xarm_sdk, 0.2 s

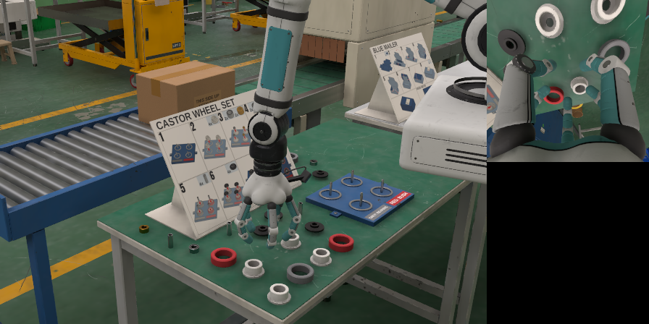R 464 24 70, 0 0 -100, 0 100 0, 68, tips 0 -42 147, 40 -13 147, 25 34 146, -25 33 146, -40 -13 147. Base. Camera 20 1066 722, 40 -83 -39, -90 -44 1
arm.set_servo_cartesian([464.4, 24.1, 70.3, -180.0, -0.1, 180.0])
arm.set_gripper_position(366)
arm.move_thumb(0.0, -42.2, 146.6)
arm.move_index(40.3, -12.7, 146.6)
arm.move_middle(24.8, 34.2, 146.1)
arm.move_ring(-24.8, 33.3, 146.3)
arm.move_little(-40.2, -12.6, 147.0)
base.move(0.0, 0.0, 0.0)

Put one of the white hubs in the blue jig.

arm.set_servo_cartesian([465.7, 42.1, 66.5, -180.0, 0.0, 180.0])
arm.move_thumb(0.0, -41.8, 147.1)
arm.move_index(40.2, -12.4, 147.0)
arm.move_middle(24.8, 34.4, 146.0)
arm.move_ring(-25.1, 33.5, 146.4)
arm.move_little(-40.2, -12.4, 147.0)
